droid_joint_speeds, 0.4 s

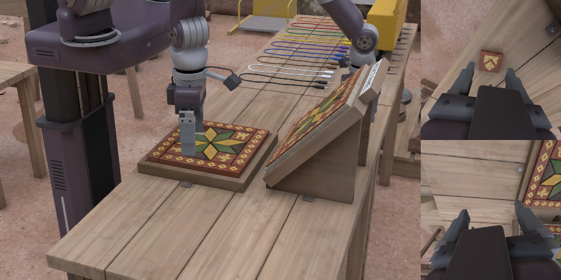R joints 13 42 -1 140 24 -1 128, 323 -250 187, 0 0 -100, -26 96 0, 94. L joints 6 83 5 49 0 42 -66, 586 246 55, 0 0 -100, -86 -51 0, 65. Torso joints 864. Base. Camera 767 -1189 711, -35 82 -45, 92 38 -3

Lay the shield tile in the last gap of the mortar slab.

[0.00, 0.00, 0.00, 0.00, 0.00, 0.00, 0.00, 0.00, 0.00, 0.08, -0.02, -0.07, 0.00, 0.02, 0.02, 0.31, 0.000, 0.000, 0.000, 0.000]
